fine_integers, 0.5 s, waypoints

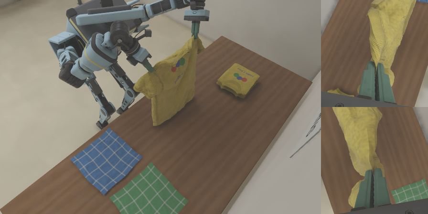R 604 -158 1212, 37 38 -85, 93 -15 34, 2. L 603 156 1213, 37 -44 -82, -93 -17 -33, 2. Base. Camera 1108 -691 1903, -39 47 -79, 74 67 4
60413,-15835,121161,-21967,-20316,-8635,228,60268,15644,121264,21555,-19649,9182,250,0,0,0

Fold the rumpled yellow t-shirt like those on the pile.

60446,-15877,121153,-21968,-20323,-8641,189,60266,15643,121264,21564,-19657,9193,0,-13383,1282,-1
